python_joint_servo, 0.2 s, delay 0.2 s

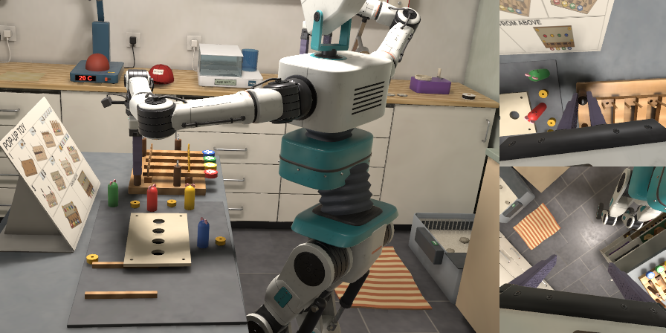R joints -9 118 35 107 -56 103 -148, 346 -372 312, 0 0 -100, 0 100 0, 128. L joints 77 63 -75 100 -95 94 87, 458 347 76, 0 0 -100, 77 -64 0, 21. Torso joints 340. Base. Camera -763 1410 693, 57 -75 -35, -78 -63 7
right.servo_j([-0.159, 2.053, 0.608, 1.870, -0.976, 1.791, -2.587])
right.gripper.move(0.128)
left.servo_j([1.350, 1.097, -1.317, 1.748, -1.659, 1.647, 1.514])
left.gripper.move(0.021)
torso.move(0.340)
base.move(0.000, 0.000, 0.000)

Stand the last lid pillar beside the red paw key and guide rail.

right.servo_j([-0.160, 2.054, 0.608, 1.869, -0.975, 1.791, -2.587])
left.servo_j([1.347, 1.098, -1.318, 1.749, -1.661, 1.643, 1.513])
left.gripper.move(0.047)
